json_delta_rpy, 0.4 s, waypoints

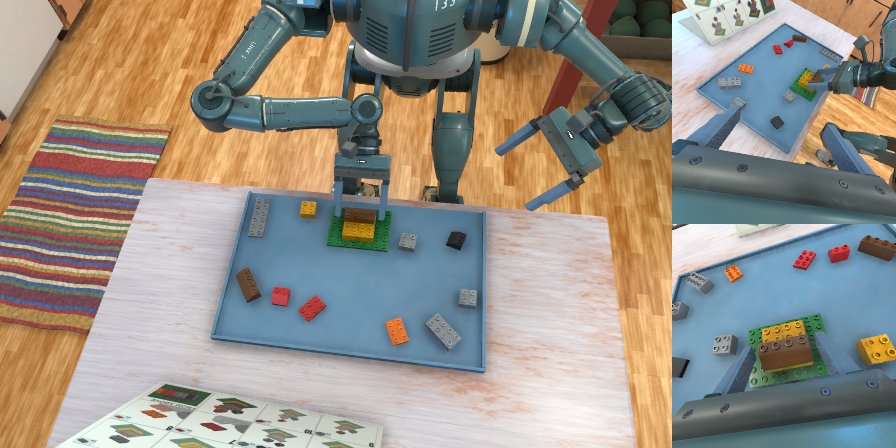R 434 -56 813, 75 4 -66, 3 -100 -2, 80. L 420 222 978, 33 -69 -64, -90 -44 1, 110. Base. Camera 974 49 1735, -48 -14 -87, -18 98 -6

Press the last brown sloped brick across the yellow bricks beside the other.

{"right": {"position": {"x": 16.5, "y": -17.7, "z": 44.0}, "rotation": {"roll": -0.2, "pitch": 0.1, "yaw": -4.9}}, "left": {"position": {"x": 0.0, "y": 0.0, "z": -0.3}}}
